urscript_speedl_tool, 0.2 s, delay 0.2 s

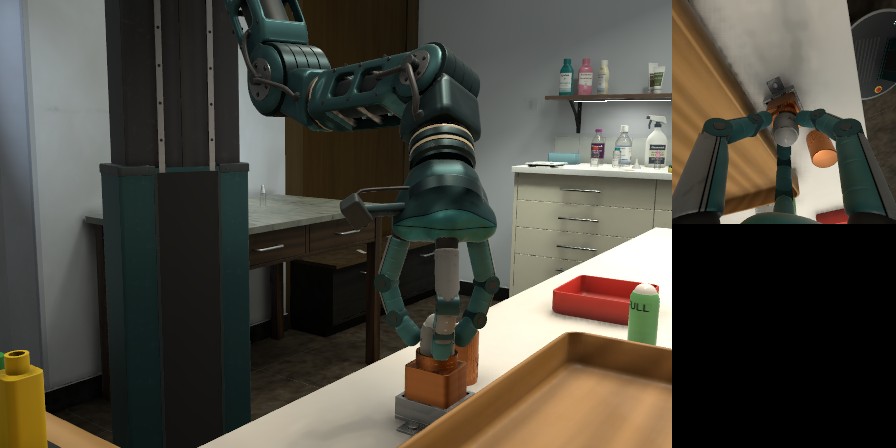R 96 192 608, 0 100 0, 3 0 100, 34, tips 0 -25 152, 22 13 152, -22 13 152. Base. Camera 274, 0 15 99, 100 -1 0

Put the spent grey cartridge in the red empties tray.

speedl(in_tool([0.000, 0.000, 0.000, 0.00, 0.00, 0.00]), a=5)
rq_move(231)
set_thumb([0.000, 0.014, 0.000])
set_index([0.019, 0.007, 0.001])
set_middle([-0.008, 0.006, 0.003])
set_base([0.000, 0.000, 0.00])
